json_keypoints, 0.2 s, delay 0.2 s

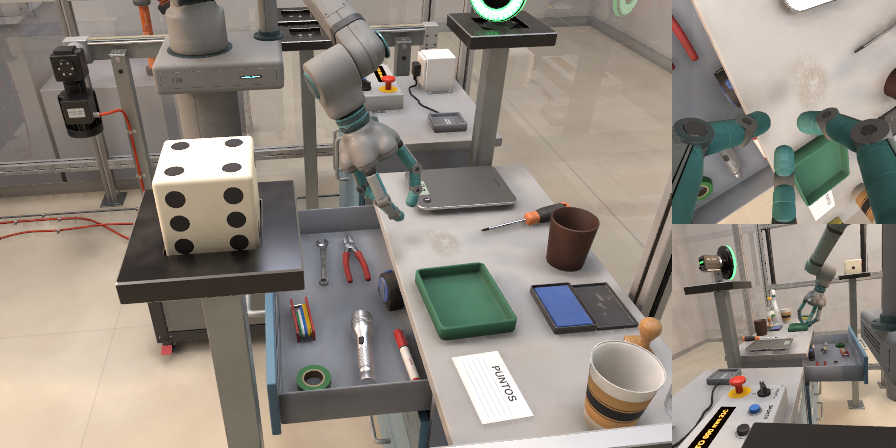R 688 414 228, 17 44 -88, 68 60 42, 31, tips 0 -26 179, 22 13 179, -22 13 179. Camera 1642 194 836, -83 9 -55, 11 99 -1
{"arm": {"points": [667.8, 361.4, 334.5, 670.2, 398.6, 217.6, 705.3, 429.1, 239.3], "thumb": [0.0, -25.8, 178.9], "index": [22.1, 12.6, 178.8], "middle": [-21.8, 12.7, 179.0]}}

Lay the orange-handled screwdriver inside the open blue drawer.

{"arm": {"points": [646.4, 463.0, 338.3, 652.5, 504.1, 222.8, 694.5, 524.6, 243.7], "thumb": [0.0, -26.2, 178.7], "index": [22.2, 12.5, 179.2], "middle": [-22.1, 12.9, 179.2]}}
